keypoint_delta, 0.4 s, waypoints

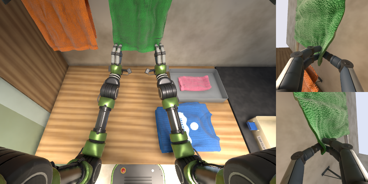R 100 444 555, -15 -70 70, 14 -71 -69, 0, tips 0 -5 142, 12 8 144, -12 8 145. L -97 448 559, 14 -70 70, 15 71 69, 0, tips 0 5 141, 12 -9 144, -12 -8 144. Base. Head 0 57. Camera 860, 0 84 54, 100 0 0

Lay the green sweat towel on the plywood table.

R509343425492550531491544539t500514493i500487494m500486494 L489337421510550531512544539t500487494i500513495m500511495 B500500500
